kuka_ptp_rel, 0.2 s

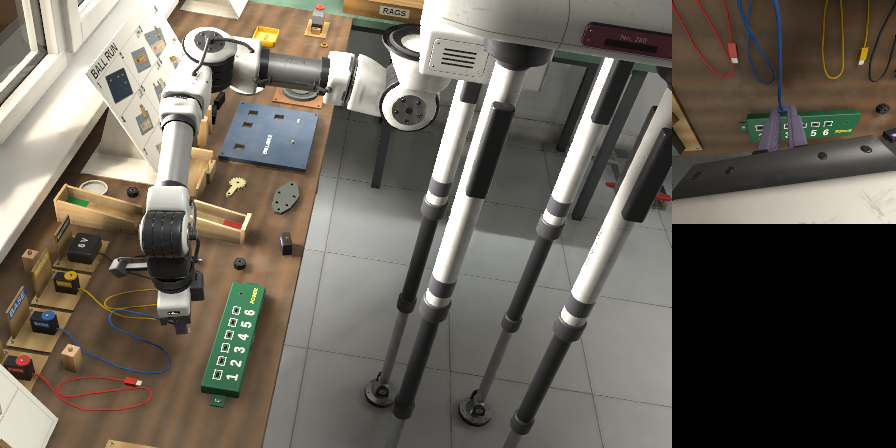R joints -1 96 -106 100 -82 80 -95, 567 361 824, -5 -12 -99, 24 -97 10, 11. Torso joints 636. Base. Camera 333 1145 1764, 0 -76 -65, -99 -10 12

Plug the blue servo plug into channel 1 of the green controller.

PTP_REL {A1 -2.99, A2 3.93, A3 -2.31, A4 7.80, A5 -9.47, A6 -1.93, A7 15.68}
GRIP(0.3)
SET_torso({t1 -0.9})
